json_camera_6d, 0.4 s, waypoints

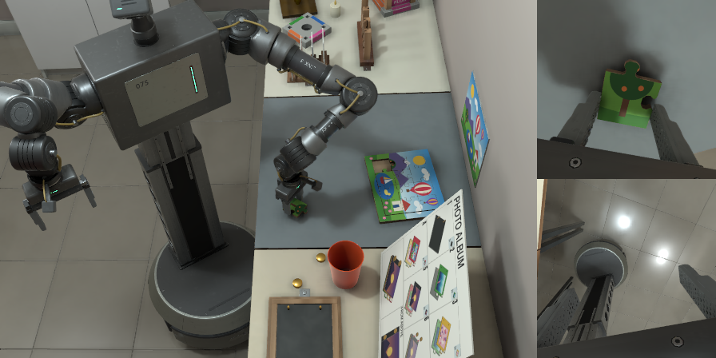R -458 77 1446, 8 62 78, -87 43 -25, 110. L 79 79 2021, 8 62 78, -60 66 -46, 55. Base. Camera 2557, -8 -62 -78
{"right": {"position": [-0.458, 0.077, 1.446], "rotation": [0.486, 0.659, -0.574, -0.870, 0.425, -0.248], "gripper": 0.110}, "left": {"position": [0.079, 0.079, 2.021], "rotation": [0.799, 0.430, -0.422, -0.597, 0.657, -0.461], "gripper": 0.055}, "base": [0.000, 0.000, 0.000]}

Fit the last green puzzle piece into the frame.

{"right": {"position": [-0.458, 0.076, 1.447], "rotation": [0.486, 0.659, -0.575, -0.870, 0.425, -0.249], "gripper": 0.110}, "left": {"position": [0.220, 0.000, 2.042], "rotation": [0.955, 0.171, -0.241, -0.283, 0.764, -0.580], "gripper": 0.050}, "base": [0.000, 0.000, 0.000]}
